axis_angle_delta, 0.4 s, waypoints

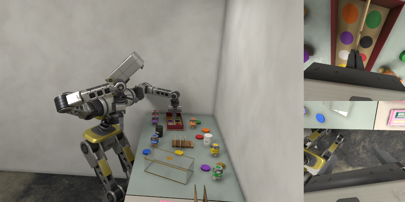R 350 -232 340, 0 0 -100, 76 -65 0, 110. L 165 552 42, 0 0 -100, 79 62 0, 2. Base. Camera 1273 -1096 938, -59 72 -35, 77 64 2

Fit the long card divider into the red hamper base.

right position: 0.0 0.0 0.0
left position: 0.0 0.0 -0.5; rotation: -0.01 0.09 1.00 1.0; gripper: 0.0
base: 0.0 0.0 0.0
